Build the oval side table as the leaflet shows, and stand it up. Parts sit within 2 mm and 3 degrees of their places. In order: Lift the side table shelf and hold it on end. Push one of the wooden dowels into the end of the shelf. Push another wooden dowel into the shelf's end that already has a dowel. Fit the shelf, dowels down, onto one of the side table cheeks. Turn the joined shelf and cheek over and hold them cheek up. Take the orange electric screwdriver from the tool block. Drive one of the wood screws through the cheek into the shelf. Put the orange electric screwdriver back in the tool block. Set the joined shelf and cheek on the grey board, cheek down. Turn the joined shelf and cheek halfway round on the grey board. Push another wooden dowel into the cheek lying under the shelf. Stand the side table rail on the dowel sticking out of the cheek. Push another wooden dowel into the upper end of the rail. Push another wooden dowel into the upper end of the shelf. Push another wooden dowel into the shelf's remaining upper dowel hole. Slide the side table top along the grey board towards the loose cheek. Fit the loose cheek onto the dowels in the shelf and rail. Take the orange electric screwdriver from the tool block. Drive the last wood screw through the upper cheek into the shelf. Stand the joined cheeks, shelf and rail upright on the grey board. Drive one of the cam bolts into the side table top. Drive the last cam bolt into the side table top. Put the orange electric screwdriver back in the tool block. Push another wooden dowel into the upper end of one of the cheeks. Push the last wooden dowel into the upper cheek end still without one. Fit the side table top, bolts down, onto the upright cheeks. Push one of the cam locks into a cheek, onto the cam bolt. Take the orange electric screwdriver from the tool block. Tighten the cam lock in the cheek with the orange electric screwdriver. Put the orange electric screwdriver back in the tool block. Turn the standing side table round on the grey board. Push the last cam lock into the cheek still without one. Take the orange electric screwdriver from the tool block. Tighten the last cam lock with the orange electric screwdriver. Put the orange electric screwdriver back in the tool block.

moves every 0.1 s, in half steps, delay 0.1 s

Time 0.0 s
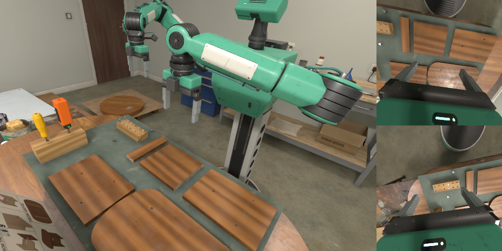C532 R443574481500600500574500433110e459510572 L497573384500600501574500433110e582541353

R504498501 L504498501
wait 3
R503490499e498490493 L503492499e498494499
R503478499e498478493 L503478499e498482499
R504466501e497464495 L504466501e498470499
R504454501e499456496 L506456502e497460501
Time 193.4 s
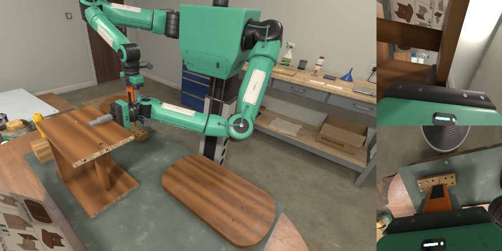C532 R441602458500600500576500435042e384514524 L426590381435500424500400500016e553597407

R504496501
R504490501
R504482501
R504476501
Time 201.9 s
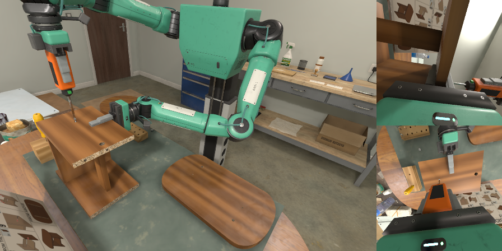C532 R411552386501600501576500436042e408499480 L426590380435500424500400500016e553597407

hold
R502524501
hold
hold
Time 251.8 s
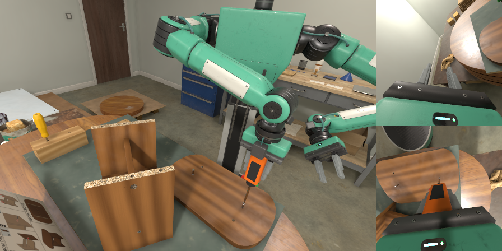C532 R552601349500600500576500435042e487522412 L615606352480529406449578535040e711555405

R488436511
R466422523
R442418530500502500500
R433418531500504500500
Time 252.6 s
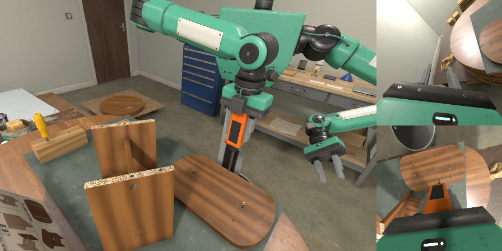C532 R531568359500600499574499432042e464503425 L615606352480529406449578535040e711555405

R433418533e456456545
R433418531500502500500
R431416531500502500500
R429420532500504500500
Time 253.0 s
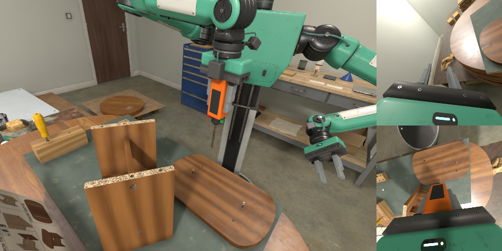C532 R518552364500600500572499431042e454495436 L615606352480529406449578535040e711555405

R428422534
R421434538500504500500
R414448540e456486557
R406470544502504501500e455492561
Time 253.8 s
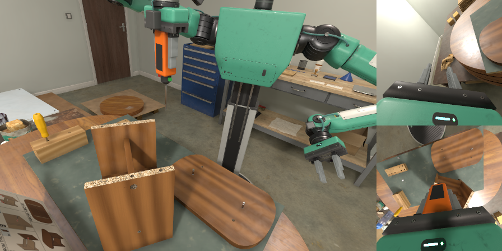C532 R480537381501600500568499427042e433494464 L615606352480529406449578535040e711555405

R409530542499504502500e463526562
R410530545499504502500e467522563
R411530543500504500500e470528560
R411532543500504500500e475528557
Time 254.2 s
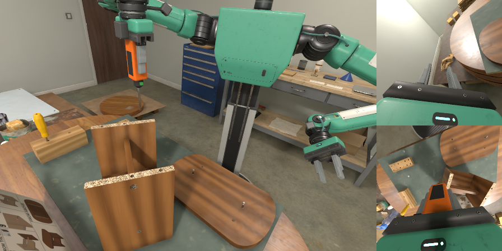C532 R460545390500600500566500425042e425500479 L615606352480529406449578535040e711555405

R409532542500504500500e478530556
R409530542500504500500e480530555
R411532543500504500500e485522552
R413536544502504501500
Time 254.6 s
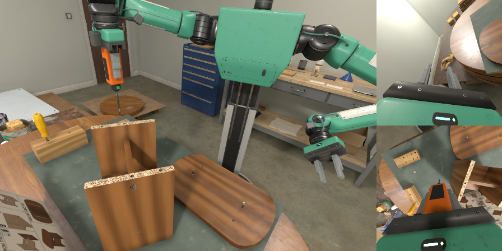C532 R439553398501600500564499423042e420506492 L614606352480529406449578535040e711555405

R414538540499504502500
R416542538499504502500
R416544540500504500500
R416546540500504500500
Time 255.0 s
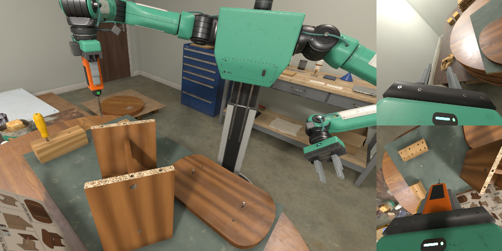C532 R417564408501600500561500421042e418513502 L614606352480529406449578535040e711555405

R416548538500504500500
R419548537500504500500e498516520
R419550537499504502500e499510516
R418550539499504502500
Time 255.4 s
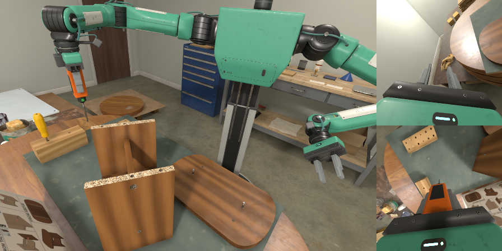C532 R398576416501600500559500419042e417517508 L614606352480529406449578535040e711555405

R421550538500504500500
R421548536500504500500
R428542534499504502500
R445532527
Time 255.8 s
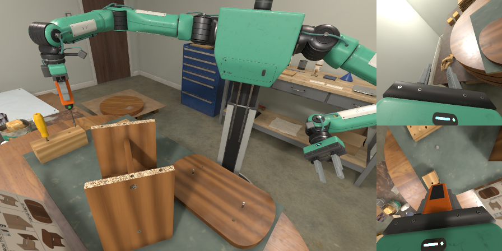C532 R380587424501600500556500417042e417521510 L614606352480529406449578535040e711555405

R462520519499502502500
R484506510
R499498504
hold
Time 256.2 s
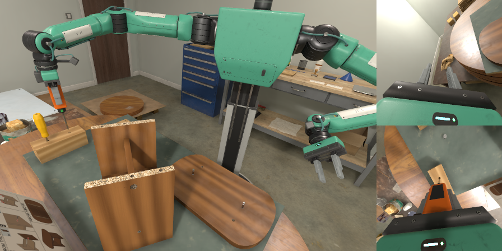C532 R374591427500600500556500417042e417522509 L614606352481529406449578535040e711555405

hold
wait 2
R504494499
R507492498
hold
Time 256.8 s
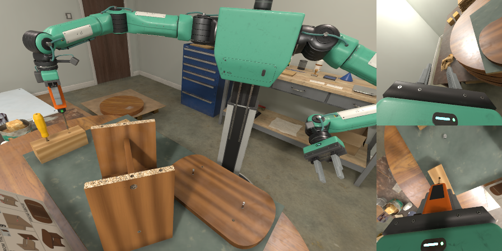C532 R375591426500600500556500417042e417522509 L614606352481529406449578535040e711555405

hold
hold
R503500505
R504502508
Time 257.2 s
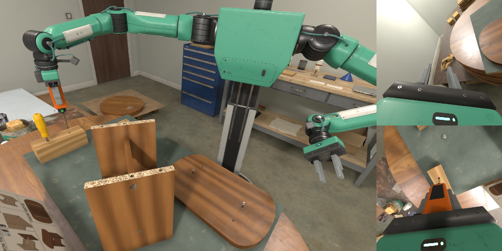C532 R375590426500600500556500417042e417522509 L614606352481529406449578535040e711555405

R505506506
R503512503
R504520501
R504526501
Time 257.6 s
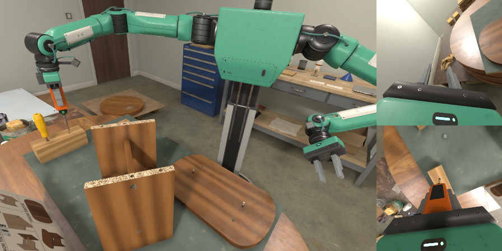C532 R375595427500600500556500417042e417523509 L614606352480529406449578535040e711555405

R504536501
R503544503
R501544503e500510487
R501538503e499506483
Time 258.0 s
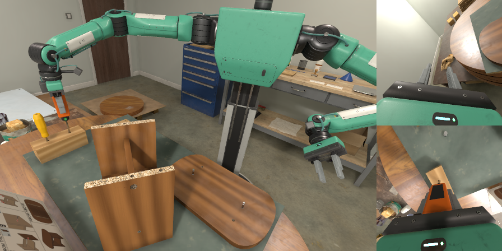C532 R375604427500600500556500417042e417525508 L614606352481529406449578535040e711555405

R503528503500500500500e500504487
R503520503500500500522
R503508503
hold
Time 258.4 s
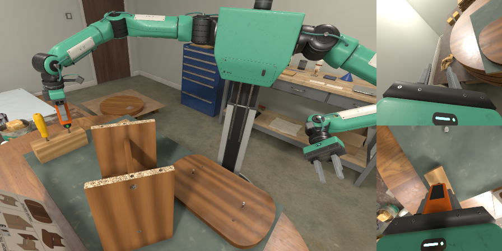C532 R375610427500600499556499417056e417526507 L614606352481529406449578535040e711555405

hold
R502494501
R502476501
R502452501
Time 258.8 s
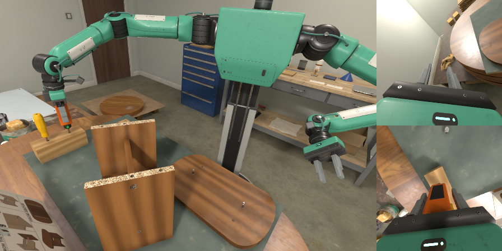C532 R375609427500600500556500417064e417526507 L614606352481529406449578535040e711555405

R503424503
R505402504
R515398511500498500500
R529414522500496500500
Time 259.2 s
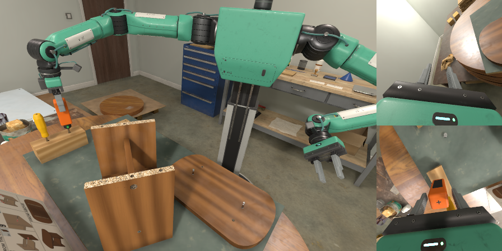C532 R376589428500600500556500417064e417522512 L614606352481529406449578535040e711555405

R550466535500492500500
R566524548502490501495
R572556552500490500500
R568566549500490500480
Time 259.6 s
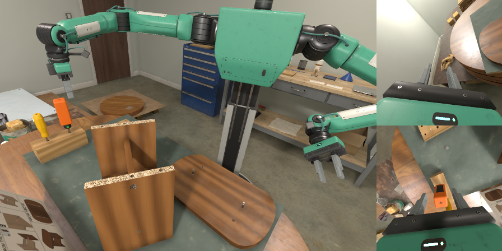C532 R387588436499600500561500421059e419523525 L614606352480529406449578535040e711555405

R566570548501490498500
R565570546501490498481
R565570546500490500500
R565570546500490500500
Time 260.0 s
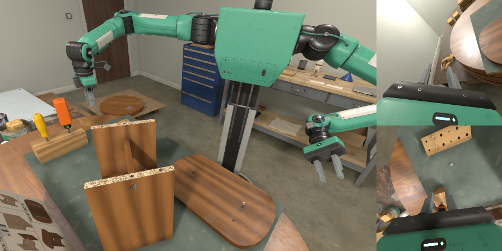C532 R401604446500600500567500426020e421526536 L614606352481529406449578535040e711555405

R565570546501490498500
R563568545501490498500
R563566545498490499500
R558560542498492499500
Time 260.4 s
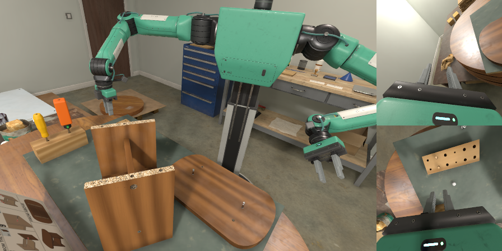C532 R415620456500600500572500431020e423528542 L614606352480529406449578535040e711555405

R548544534500494500500
R534528524500496500500
R519514514
hold
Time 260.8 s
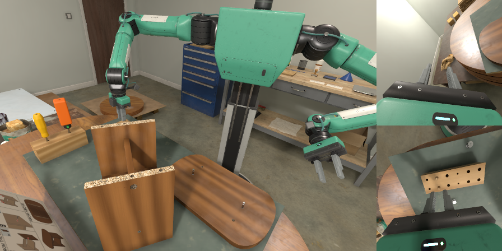C532 R424630462500600500575500434020e424528543 L614606352480529406449578535040e711555405

hold
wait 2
R500498500500498500500
R497498501
R499498502500500500500
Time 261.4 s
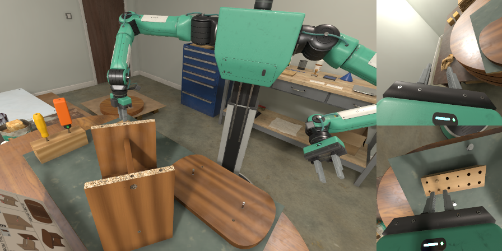C532 R424630462500600500576500435020e424528543 L614606352480529406449578535040e711555405

hold
hold
R502512501
R502524501
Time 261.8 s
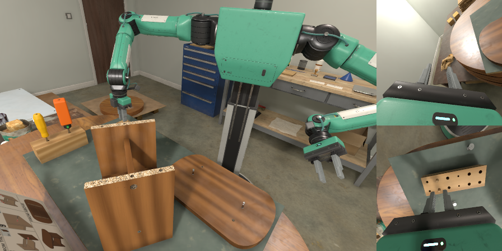C532 R424630462500600500576500434020e423528543 L614606352480529406449578535040e711555405

R502526501
R502522501
R502512501
hold
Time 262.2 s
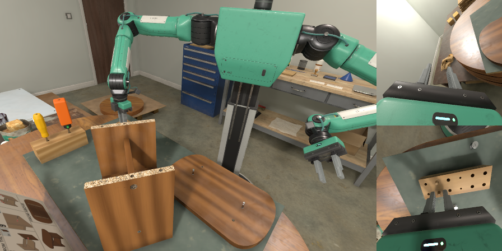C532 R424636462500600500576500435020e422529540 L614606352480529406449578535040e711555405

hold
R503498503500500500480
hold
hold
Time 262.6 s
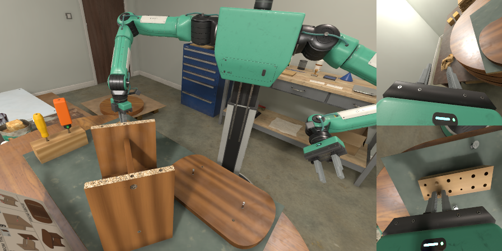C532 R424636462500600500576500435006e422529540 L614606352480529406449578535040e711555405

hold
R502494501
R502478501
R503458499
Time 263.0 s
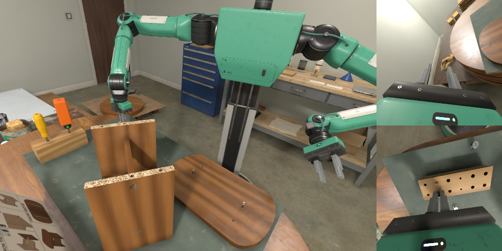C532 R424633462500600500576500435006e423528541 L614606352481529406449578535040e711555405

R508442488
R515434471
R524434451
R532436433
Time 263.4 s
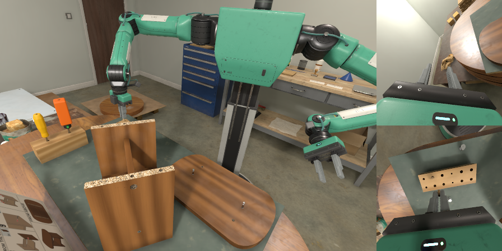C532 R427620456500600500575500434006e423528541 L614606352481529406449578535040e711555405

R534436427e480490439 Le502500501
R534436427
R535430423499500502500
R538434428
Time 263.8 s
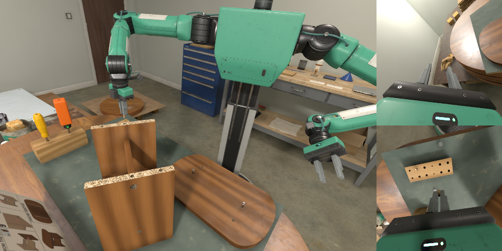C532 R434607439500600500575500434006e419525527 L614606352481529406449578535040e711555405

R536436427
R536438426
R537442424
R537444424
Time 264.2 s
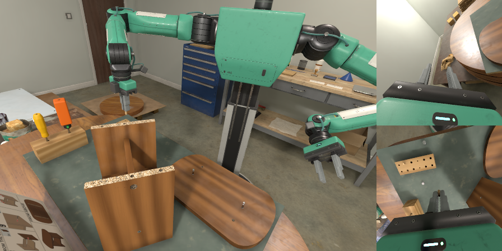C532 R442593422500600500575500434006e417521511 L614606352481529406449578535040e711555405

R538444422
R538448422e508472410
R538450420e515466408
R538452420e518472411
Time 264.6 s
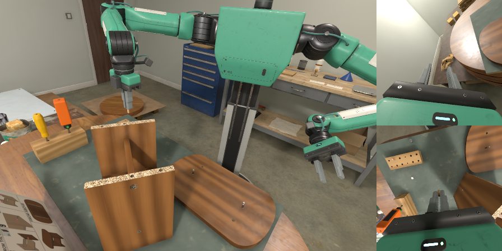C532 R450582404500600500575500434006e419515491 L614606352481529406449578535040e711555405

R539450418e522478411
R539450418e529472409
R539454418e532478414
R539452418e536482415
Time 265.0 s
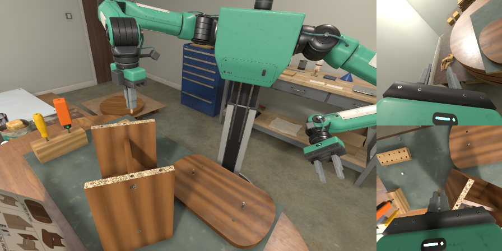C532 R460570383500600500575500434006e425509472 L615606352481529406449578535040e711555405

R539458418e543480413
R540466414
R543474413
R543482411
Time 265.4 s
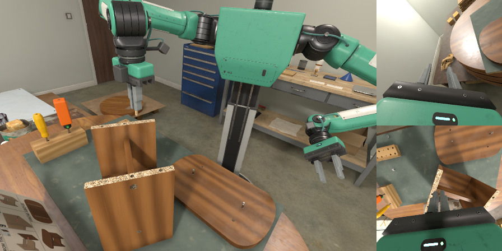C532 R468563366500600500575500434006e435506453 L615606352481529406449578535040e711555405

R541494410
R542502408
R542510408
R541514410
